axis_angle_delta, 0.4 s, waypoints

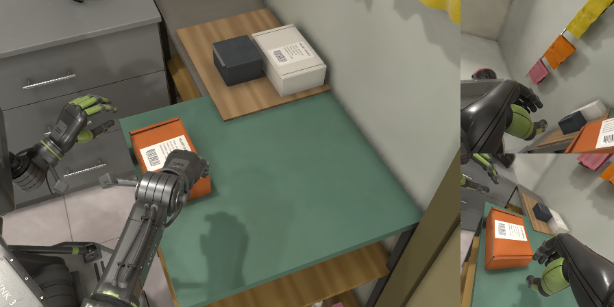R 410 -154 911, 10 18 -98, 54 82 20, 30, tips 15 24 124, 21 69 125, 4 70 126, -12 70 122, -27 72 109. L 313 89 919, 86 35 -37, -32 -20 -93, 22, tips 15 -29 125, 21 -65 125, 4 -65 125, -12 -66 121, -28 -68 110. Base. Camera 295 -752 1728, 22 60 -77, 93 -37 -1

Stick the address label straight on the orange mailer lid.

done
